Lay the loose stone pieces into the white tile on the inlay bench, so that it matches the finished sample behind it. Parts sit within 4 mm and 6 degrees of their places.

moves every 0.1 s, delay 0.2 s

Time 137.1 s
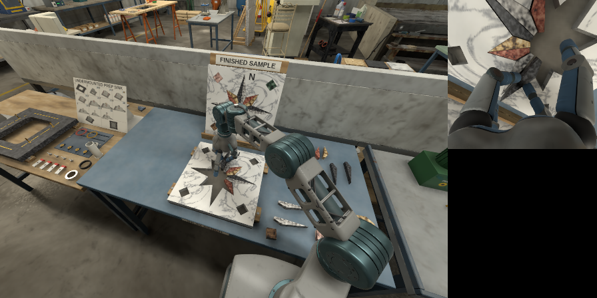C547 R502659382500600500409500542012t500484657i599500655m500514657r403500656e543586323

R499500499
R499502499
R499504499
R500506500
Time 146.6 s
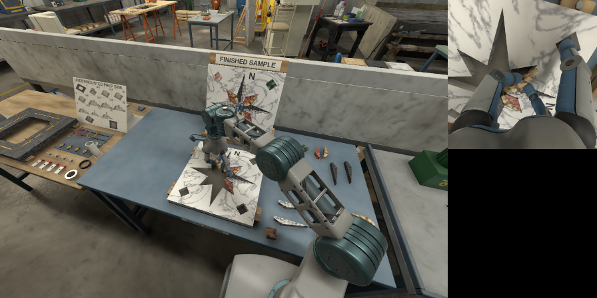C547 R492659379500600500578500563012t500486657i598500656m500517657r399500654e537588323

R500503500
R500502501
R500502501
hold
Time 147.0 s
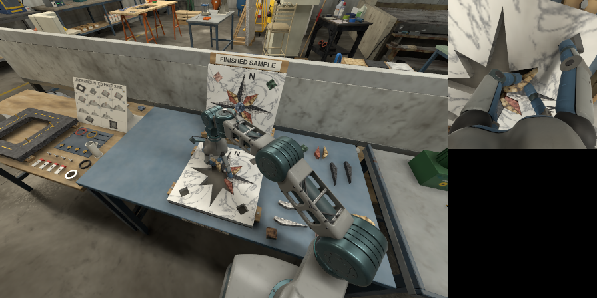C547 R492661379500600500578500563012t500486657i598500656m500517657r399500654e537589323

hold
hold
Rt500505498m500492496
R500499500t500501500m500501500
R500498500t500498500m500502500
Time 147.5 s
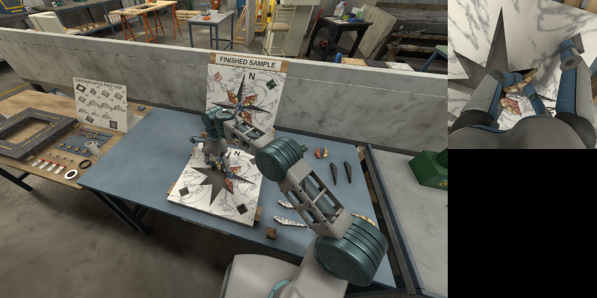C547 R492662379500600500578500563012t500486657i598500656m500517657r399500654e537589323

R500497500t500496500m500504500
R500495500t500487499i508500496m500510499r494500496
R502492500t500479500i515500491m500519500r487500492
R511489503500496500500i517500490m500515500r483500488
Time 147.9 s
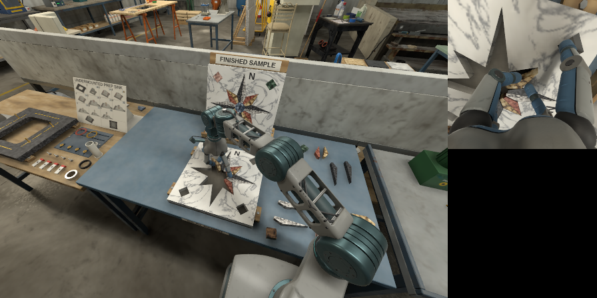C547 R492661379500600500578500563016t500484657i598500656m500519657r399500654e537589323

R523488505500492500500i514500490
R536491508500488500500i513500490r490500492e521496499
R545495509500484500500r493500494e527497497
R550498510500482500500i506500494e530496496
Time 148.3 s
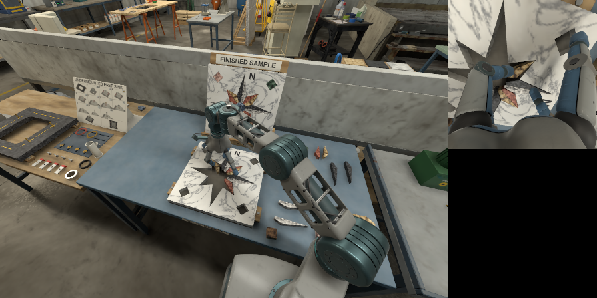C547 R495657380500600501575500566051t500465657i612500648m500535657r385500646e540586323

R552499510499482500500e530496498
R552500509499482500500r498500499e529497499
R553501509500481499500
R553499509500481499500
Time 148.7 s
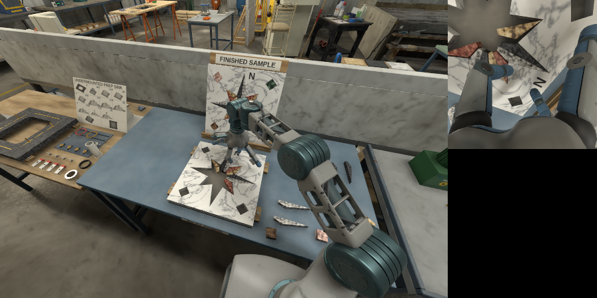C547 R518655385500600500554500584054t500463657i623500639m500537657r377500639e553585321

R553500509500481500500
R553500510500482500500
R553500509500482500500
R552500510500481499500e522505504
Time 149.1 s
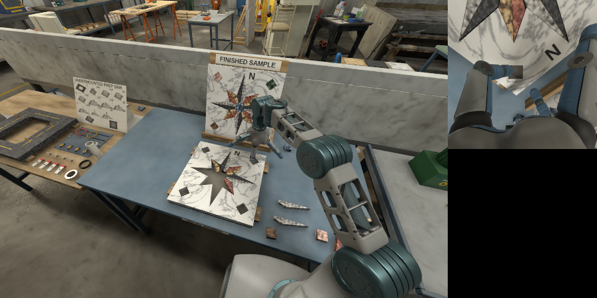C547 R541655388500600500528500596054t500463657i623500639m500537657r376500638e565583320

R552500512500481499500e522509504
R552500513500482500500
R552500514500483500500
R550501516500483499500
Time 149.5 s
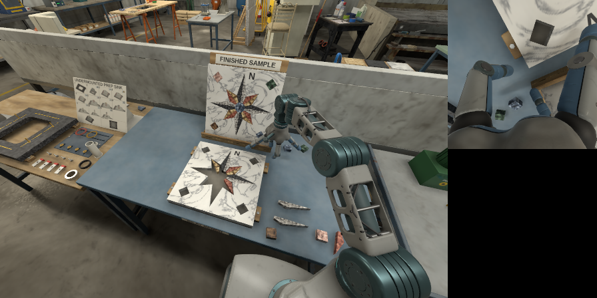C547 R564655392500600500499500600054t500463657i623500639m500537657r376500638e575585321

R550501517500483499500
R549502518500483500500
R547504518501484500500
R540507517501487499500
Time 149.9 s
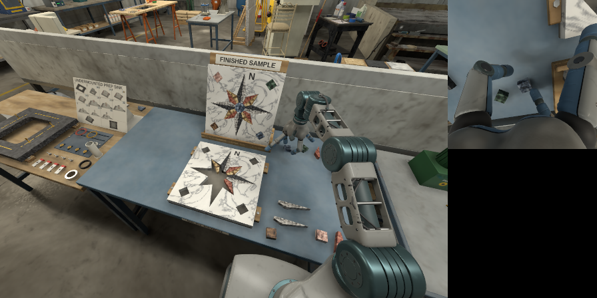C547 R587656398500600500473500596054t500463657i623500639m500537657r376500638e585589327

R534509516500489499500
R525512513500492499500
R517513510501494499500
R509511505
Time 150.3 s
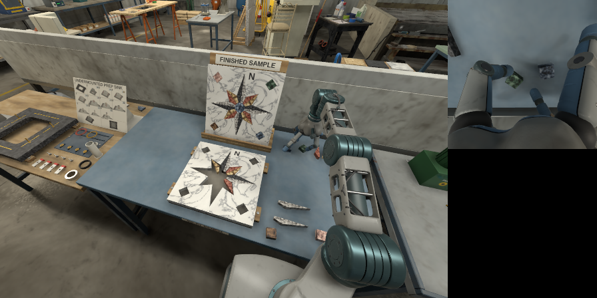C547 R603658405500600500456500590054t500463657i623500639m500537657r376500638e591596335

R504508503
R501504501500500500500
R500501500
hold
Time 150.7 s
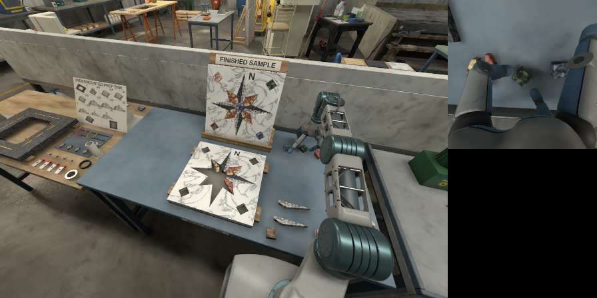C547 R610663408500600500449500586054t500463657i623500639m500537657r376500638e591600338

hold
R500506500t500505500m500496500
R500511500
R500511500t500505500m500496500e501507500
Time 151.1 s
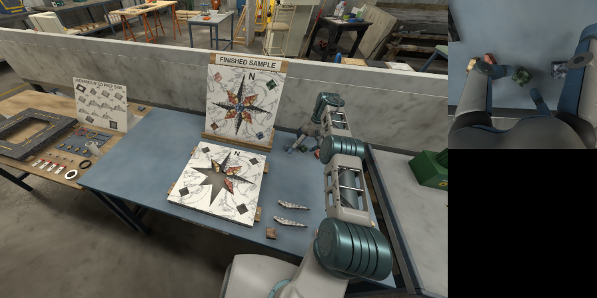C547 R610663408500600500449500586054t500463657i623500639m500537657r376500638e591600338

R500507500t500505500m500496500e501506500
R501503500t500505500m500496500
Rt500505500m500496500
Rt500505500m500496500
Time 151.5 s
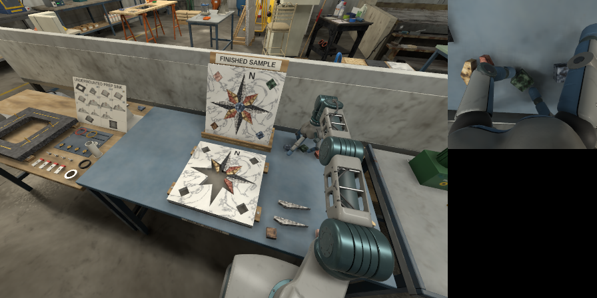C547 R610667408500600500449500586045t500468657i623500639m500533657r376500638e592602338

Rt500505500m500496500
Rt500505500m500496500
Rt500501500m500501500
R500499500t500503498m500494498r501500501
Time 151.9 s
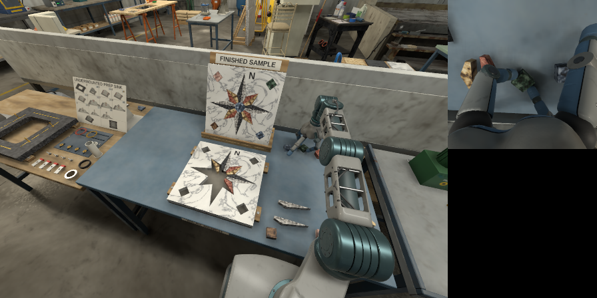C547 R610667408500600500449500586034t500475658i623500639m500528657r376500638e592602338

R500498500t500507496i497500503m500488495r504500504
R500494500t500510495i493500506m500484493r507500506
R499488500t500509496i493500506r508500506
R497479499i493500506m500485493r507500506e496484499
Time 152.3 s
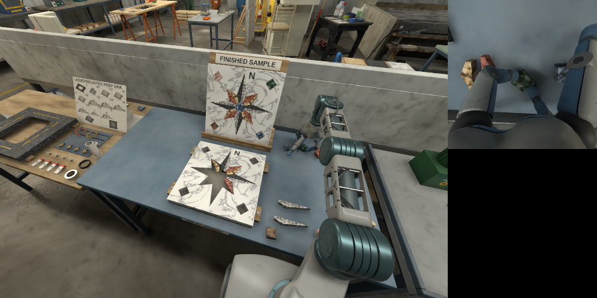C547 R610667408500600500449500586031t500477657i623500639m500527657r377500639e592602338

R493473497i493500505r507500505e494477497
R477473492i493500505m500485494r507500505e492475489
R461479486500501500500i494500504r507500505e489473481
R452488481i493500505r507500505
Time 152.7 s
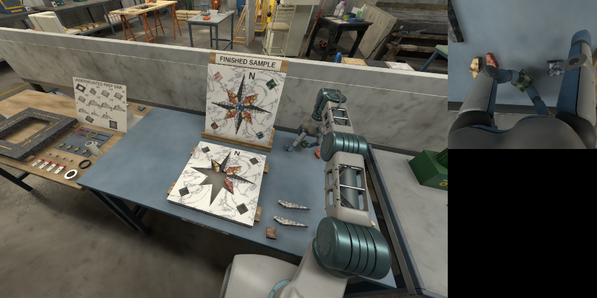C547 R609659408500600500449500586030t500478657i615500646m500526657r386500646e590596338

R449495480500502500500i493500504r506500504
R447499480i495500503r502500501
R447499480499502501500i499500500r499500499
R447499481i498500501r499500499
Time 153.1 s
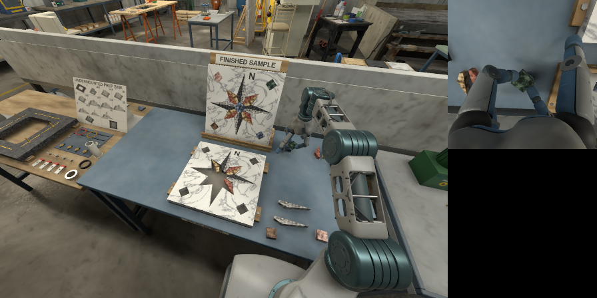C547 R587653400501600501451500587030t500478657i605500652m500526657r394500652e584585329

R447500481499501501500i497500501r502500501
R447501481500501501500i496500502r504500502
R449501481500502500500e480495487
R454503483i496500502r504500502
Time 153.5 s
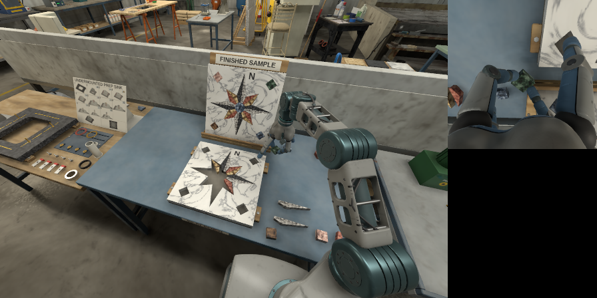C547 R563653392500600500453500588030t500478657i603500653m500526657r395500652e575578322

R460505485499501501500
R469507488i497500501r504500502
R477508491
R486508495500500500500
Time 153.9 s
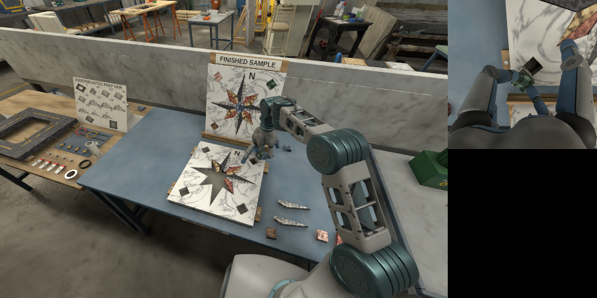C547 R544655385500600500455500589030t500478657i599500655m500526657r399500654e567576318

R493507498
R499504499
R500501500t500508497m500485493r502500501
hold
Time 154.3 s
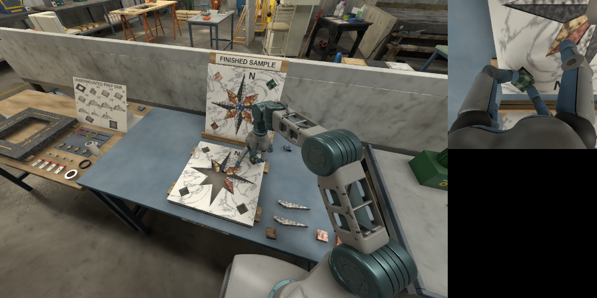C547 R539658383500600500455500589030t500478657i597500656m500526657r401500655e563577317

hold
hold
R501500499501500501500
R501502498502500501500
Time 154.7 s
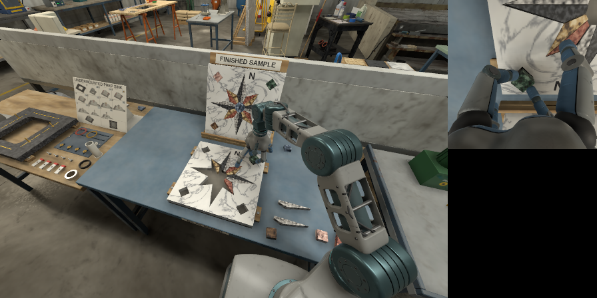C547 R539658383500600500455500589030t500477657i597500656m500526657r402500656e563577317

R501502498502500501500
R500503499
R500503501
R500503500
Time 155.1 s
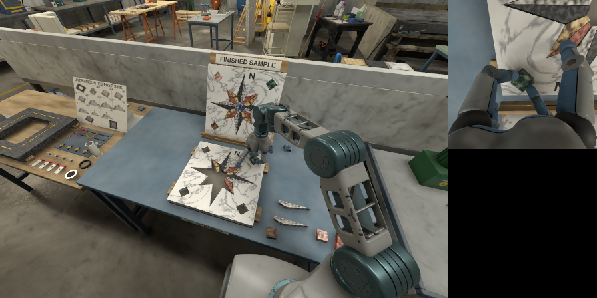C547 R539659383499600502455498589030t500477657i597500656m500526657r403500656e564576316

R500502500
hold
R500502500
hold
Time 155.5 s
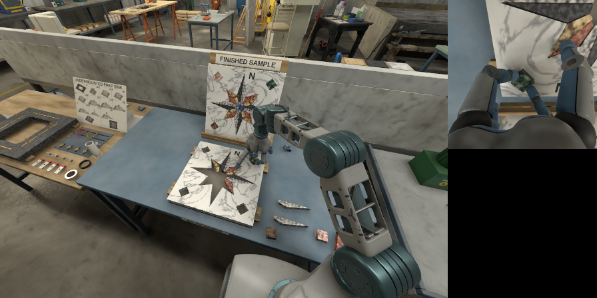C547 R539660383499600502455498589030t500477657i597500656m500526657r403500656e564577316

R500501500
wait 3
Rt500505498m500493497
R500499500t500501500m500501500
R500498500t500498500m500502500
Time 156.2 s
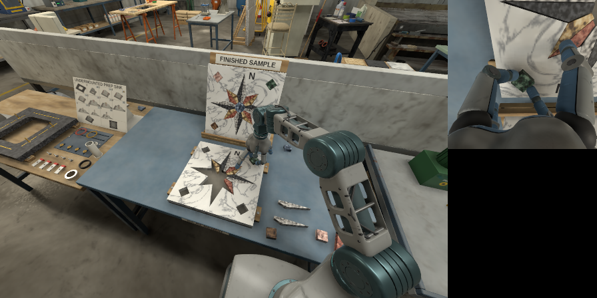C547 R539661383499600502455498589030t500477657i597500656m500526657r403500656e564577316

R500497500t500495500m500504500
R500494500t500487500i508500496m500510500r492500496
R503491501500498500500t500488500i517500490m500508500r485500491
R512489506500493500500i518500489r481500488
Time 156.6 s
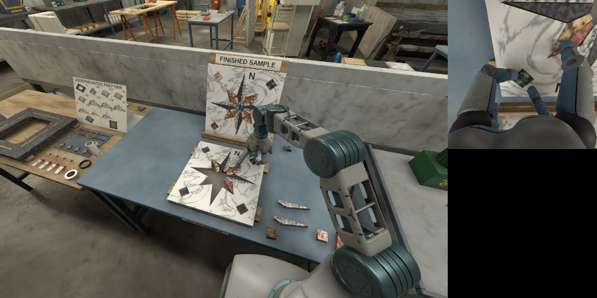C547 R539660383499600502455498589037t500473657i598500656m500529657r403500656e564577316

R523489513500487499500i517500488r483500488
R535493519500480499500i512500491r487500490
R543497523499474499500r492500493
R548499526499472499500i505500496r495500496e518515518
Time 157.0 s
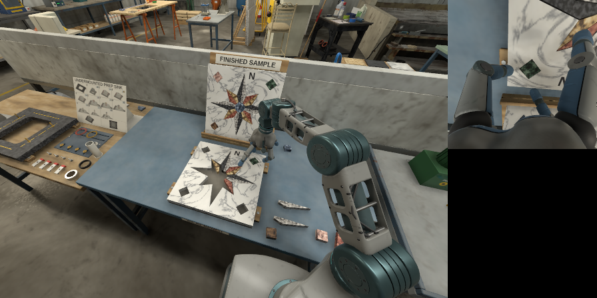C547 R546656387499600502442498582054t500463657i617500644m500536657r383500644e566576317

R548500527500471499500
R549502526500471499500
R547503526500472499500
R542506524500475499500
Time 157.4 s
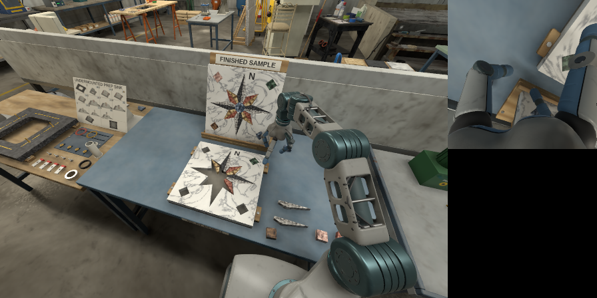C547 R567655397499600501414499550054t500463657i624500638m500536657r376500639e574581325

R536509520501479499500
R527512515501484499500
R518513511500488499500
R509512507
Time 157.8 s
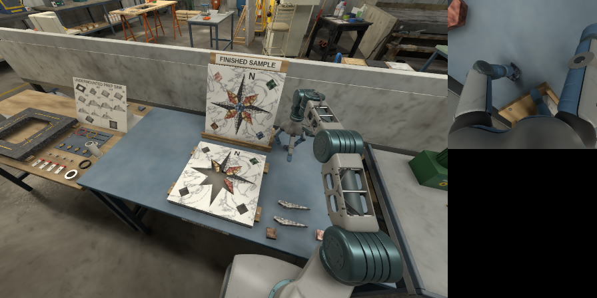C547 R584658406500600500401500517054t500463657i624500638m500536657r376500638e581589333

R503509503501498500500
R501505500
hold
hold
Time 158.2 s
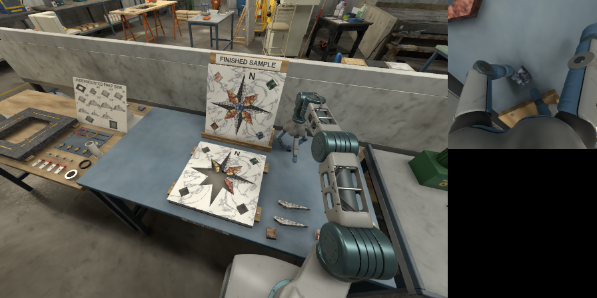C547 R588663409500600500400500508054t500463657i624500638m500536657r376500638e582593337

R500499500
hold
hold
R500506500t500504500m500496500
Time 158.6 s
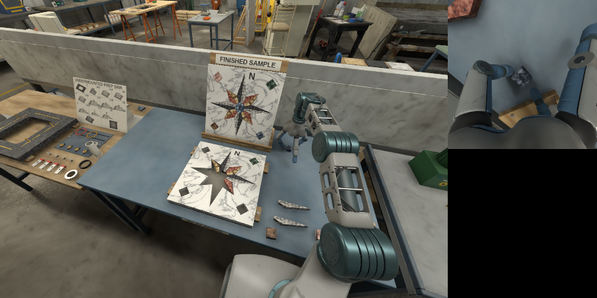C547 R588663409500600501400500509054t500463657i624500638m500536657r376500638e582593337

R501511500e501507501
R501511500t500504500e501507501
R500507500t500504500m500497500e501504501
R499503500t500504500m500497500e501504501
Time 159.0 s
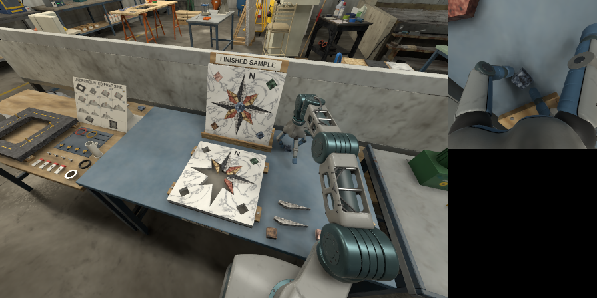C547 R589666409500600500400500509048t500466657i624500638m500533657r376500639e582594337

Rt500504500m500497500e500501501
R501501500500501500500t500504500m500497500
R500500500t500504500m500497500
Rt500504500m500497500
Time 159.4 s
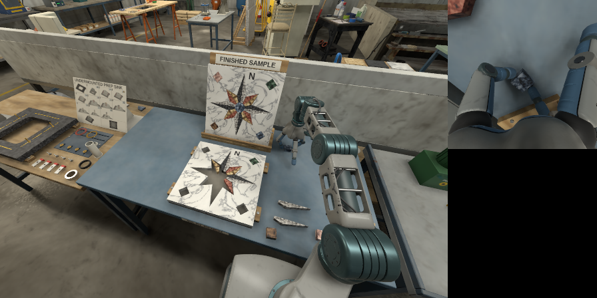C547 R588667409500600500400500509040t500471657i624500638m500530657r376500639e583596337

Rt500504500m500502500
Rt500504500
Rt500500499m500501500
R500499500t500503498i499500501m500493498
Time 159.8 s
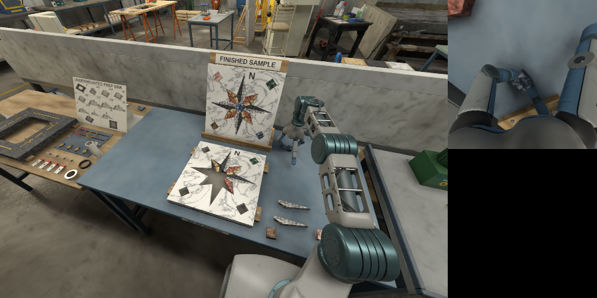C547 R588667409500600500400500509034t500476657i624500638m500529657r376500639e582596337

R500497500t500506497i496500504m500487496r504500504
R500494500t500508496i493500506m500484494r507500506
R500489500t500508497i493500506m500487495r507500506
R499480498i493500506r507500506
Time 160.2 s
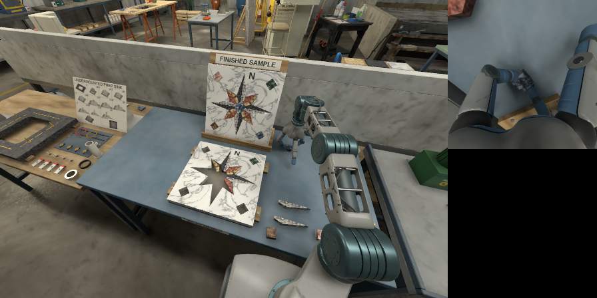C547 R588666409500600500400500509031t500477656i622500640m500527656r378500640e582595337

R495473494500502500500i493500505r507500505
R485473481500506500500i493500505r507500505
R475479468499510500500i494500504r506500504
R470487460499513500500i493500505r507500504e496474463
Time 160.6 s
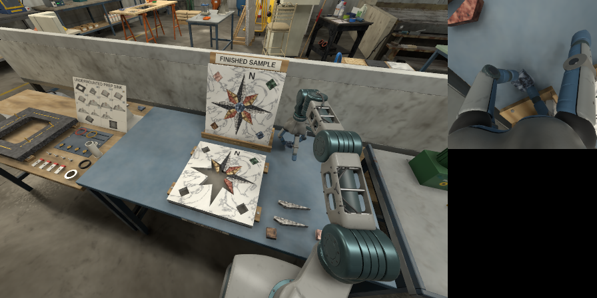C547 R587658407500600501401500512030t500477656i613500647m500526656r387500647e582591335

R467495457500514500500e495477460
R466499456500515500500r506500504
R465500455499515501500i501500499r506500503
R465500456499515501500i503500498
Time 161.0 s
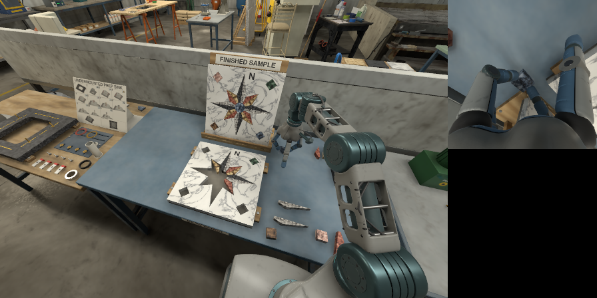C547 R575653392501600501404500528030t500477656i607500652m500526656r394500651e579580320

R466500456499515501500
R466499456499514501500i499500501r503500501
R466500456499514501500i499500501r503500501e492488469
R465500456499514500500
